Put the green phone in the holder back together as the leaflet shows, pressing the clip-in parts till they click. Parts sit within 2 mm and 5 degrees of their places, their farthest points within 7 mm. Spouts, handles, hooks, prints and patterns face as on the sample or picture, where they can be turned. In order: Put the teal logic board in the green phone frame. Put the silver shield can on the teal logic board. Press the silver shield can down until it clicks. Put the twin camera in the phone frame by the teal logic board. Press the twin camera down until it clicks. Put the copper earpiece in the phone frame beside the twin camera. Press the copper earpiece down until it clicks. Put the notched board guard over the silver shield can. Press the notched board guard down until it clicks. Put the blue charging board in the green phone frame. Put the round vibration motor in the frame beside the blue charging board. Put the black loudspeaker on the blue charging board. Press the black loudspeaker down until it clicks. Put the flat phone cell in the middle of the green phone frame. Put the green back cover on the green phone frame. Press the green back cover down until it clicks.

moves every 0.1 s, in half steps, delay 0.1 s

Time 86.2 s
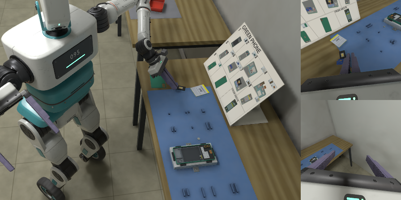C549 R441670348570549447433519429128e349693362 L555766502565572475467497406005e504695590

L500494500500500500540
L500498500500500500540
L500500500500500500540
L500500500500500500521
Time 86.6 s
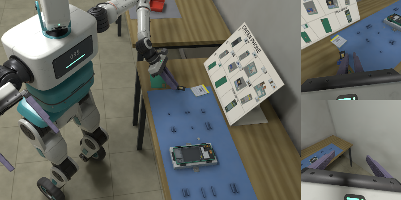C549 R441670348570549447433519429128e349693362 L555765502565572475467497406039e504695590

hold
hold
hold
hold
L500500511501502503467
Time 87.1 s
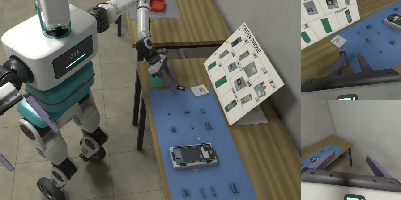C549 R441670348570549447433519429128e349693362 L555765502565572475467497406050e504695590

L500500522502506505500
L500504532503508508500
L501512539503510510500
L502516531501508507500
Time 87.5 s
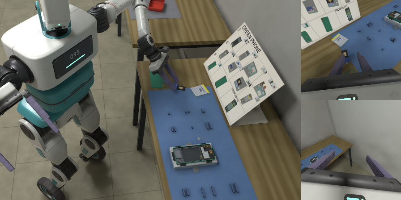C549 R441670348570549447433519429128e349693362 L555766507560575473463497407050e494697596

L501512518500504504500
L501506509
L499502502
hold
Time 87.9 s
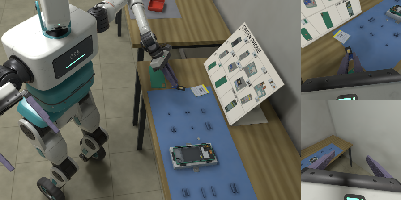C549 R441670348570549447433519429128e349693362 L556768511557577472460496408017e491697598

hold
hold
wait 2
L501510503493498491500
L499520502488498482500
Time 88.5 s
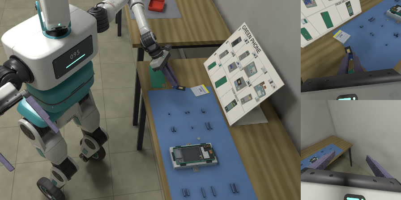C549 R441670348570549447433519429128e349693362 L556769511559575471461496408017e490697598

L497520501493498486500e484514507
L498516499498500495500e490520503
L501510498e492516503
L500504500
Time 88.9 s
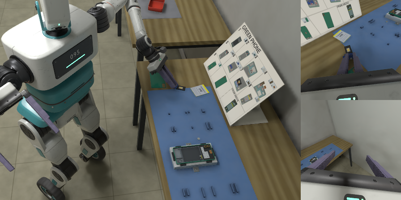C549 R441670348570549447433519429128e349693362 L555772511564570469461495408017e487700599

hold
hold
L500502500499500502492
hold
L500502500500500500500
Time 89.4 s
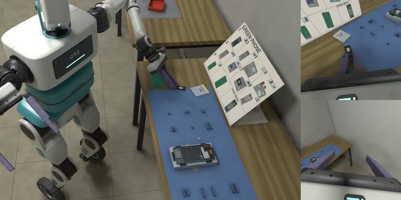C549 R441670348570548447433519429128e349693362 L555772511564570468461494408017e487701599

L500502500
L500500500500500500497
hold
hold
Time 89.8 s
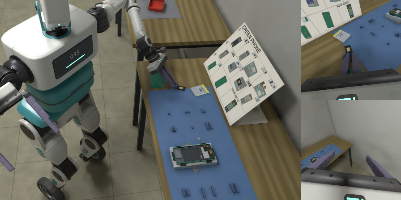C549 R441670348570549447433519429128e349693362 L555773511564570469461495408008e487701599

hold
L500490494500498500500e512490498
L502482486502498501507e527484492
L499486487e523488490
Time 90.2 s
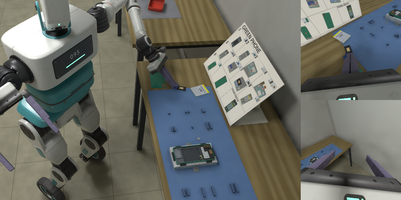C549 R441670348570549447433519429128e349693362 L555770510564570469461495408001e489699598

hold
hold
L500494500500500500540
L500488500500500500540
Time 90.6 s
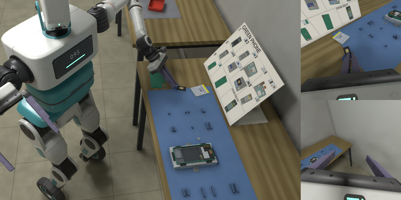C549 R441670348570549447433519429128e349693362 L555769509564571470461495408027e490698598

L500490500500500500522
L500496500
hold
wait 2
L501504503504500506468
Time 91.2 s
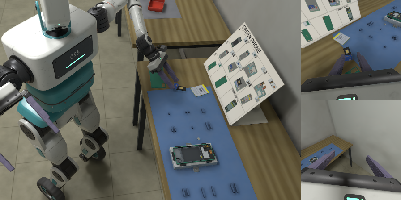C549 R441670348570549447433519429128e349693362 L555768509564571470461495408049e490698598

L503508503510500513500
L503510503512500518500
L501510503513502521500
L501508503514502519500
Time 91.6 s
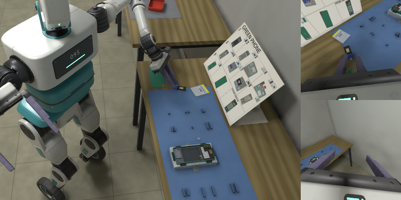C549 R441670348570549447433519429128e349693362 L555770510554580476461498408017e496696595

L501508503511502515500
L502512501505500509500
L504516500
L503518499
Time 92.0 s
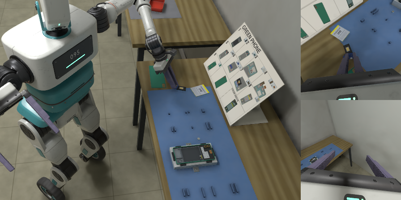C549 R441670348570549447433519429128e349693362 L556773510548585480461500408017e501695593

L503514499
L502512501
L502512501501500503491
hold
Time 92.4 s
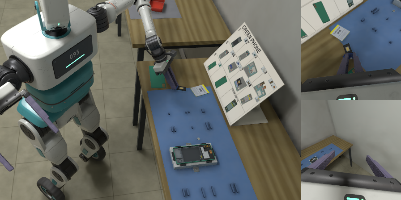C549 R441670348570548447433519429128e349693362 L556773510549585479461500408017e501695592

hold
L502512501500500500500
hold
L500512500
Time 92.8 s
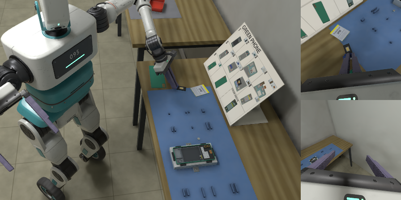C549 R441670348570548447433519429128e349693362 L556773510549585479461500408009e501695592

hold
L500512500501500503497
hold
hold
L497504501
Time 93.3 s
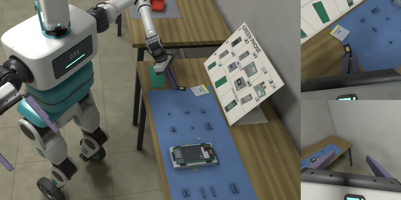C549 R441670348570548447433519429128e349693362 L556773510549585480461501408008e501695592

L497496501
L498486495
L499474482500498500500
L499470461502494501507
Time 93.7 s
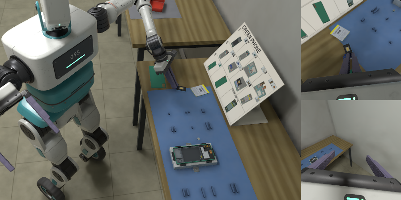C549 R441670348570549447433519429128e349693362 L556771509548586480461500408001e502695592

L499470444501490503500
L499482461
L499494487
L500500500
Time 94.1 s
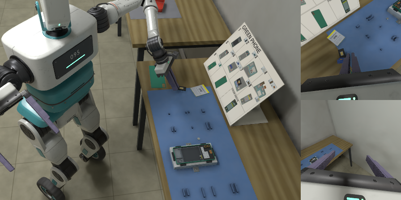C549 R441670348570549447433519429128e349693362 L556766501548586483466501406007e511692585

hold
hold
L503500508499502497539
L508502516497502492500
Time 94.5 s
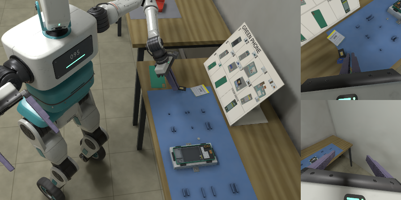C549 R441670348570549447433519429128e349693362 L556766501548586483466500406007e511692585

L513506527496504490500
L516508530495504487500
L516510530493504484500
L512514529495504487500
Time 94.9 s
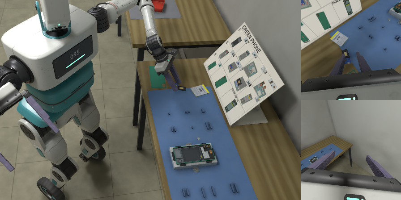C549 R441670348570549447433519429128e349693362 L559767507555581478463500407046e501695592

L509514521495504491500
L506514511498502495500
L503514503
L500512500
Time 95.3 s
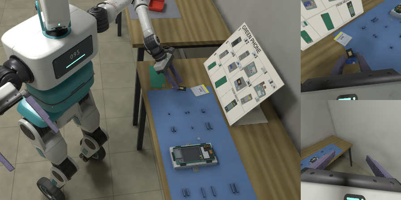C549 R441670348570549447433519429128e349693362 L561771510559577475461500408046e497695595

L500510500
L500506500
hold
hold
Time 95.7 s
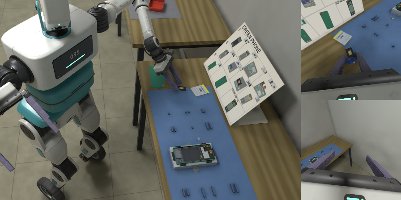C549 R441670348570549447433519429128e349693362 L561772510559577475461500408046e498695594

L500500500500500500489
hold
hold
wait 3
L500490494
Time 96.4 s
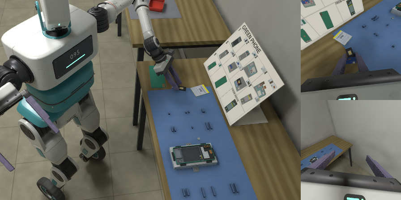C549 R441670348570549447433519429128e349693362 L561772510559577475461500408037e498695594

L500478485498498499500
L498470462499494497500
L497468438499490497500
L498470419499486497500
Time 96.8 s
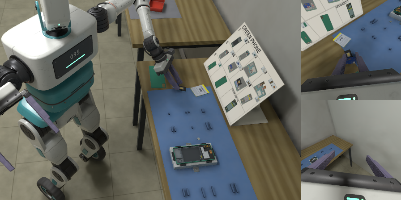C549 R441670349570548447433519429128e349693362 L560768506560576476463500407037e502695592

L497472406500484496500
L497474402500484496500e605468370
L497478402500484496500e588470363
L497482402500484496500e569476362
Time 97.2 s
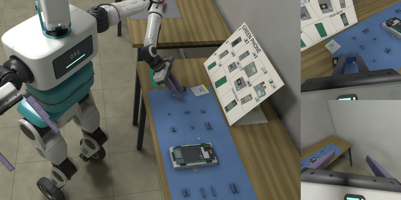C549 R441670348569549447432519429128e349693362 L560762487564574482474500404037e524689570

L495486401499484497500e550486356
L496486399500484496500e535492361
L494488398498486495500e520498368
L493490400498486495500e506502373
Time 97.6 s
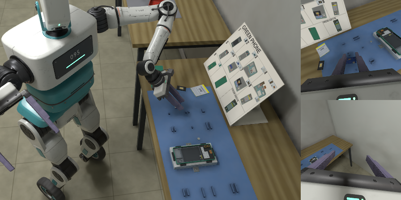C549 R441670348569549447432519429128e349693362 L559758462569572492488501401037e537686531

L493492400499484497500e495506375
L494494398499484497500
L493496400500486496500
L495498401500486496500
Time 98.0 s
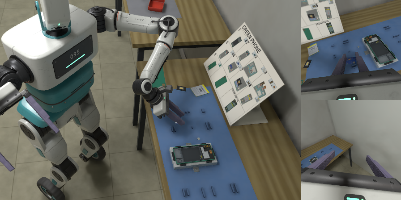C549 R441670348569549447432519429128e349693362 L558757440571570501500500400037e534688504

L497502402500486496500
L497506408500486496500
L497510417500488496500
L498512432500492496500
